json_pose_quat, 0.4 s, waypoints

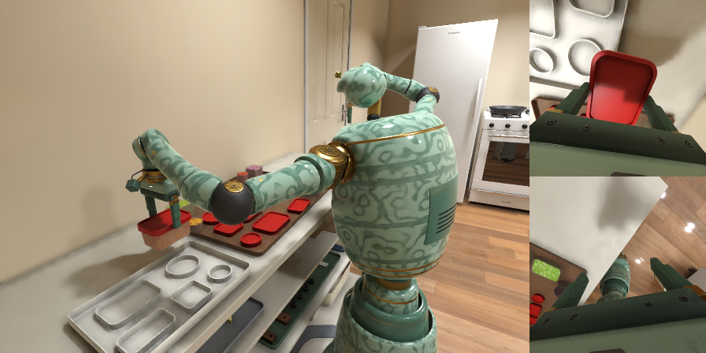R 412 -369 273, 1 0 -100, -42 -91 0, 110. L 350 624 122, 1 0 -100, 95 31 1, 93. Base. Camera -406 829 484, 76 -57 -33, -61 -79 -5
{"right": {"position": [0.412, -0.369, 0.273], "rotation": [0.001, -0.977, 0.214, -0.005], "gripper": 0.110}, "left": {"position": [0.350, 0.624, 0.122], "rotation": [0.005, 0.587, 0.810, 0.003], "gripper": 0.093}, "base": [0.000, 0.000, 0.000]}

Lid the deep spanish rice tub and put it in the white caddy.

{"left": {"position": [0.256, 0.737, 0.111], "rotation": [0.002, 0.590, 0.807, 0.005], "gripper": 0.083}}
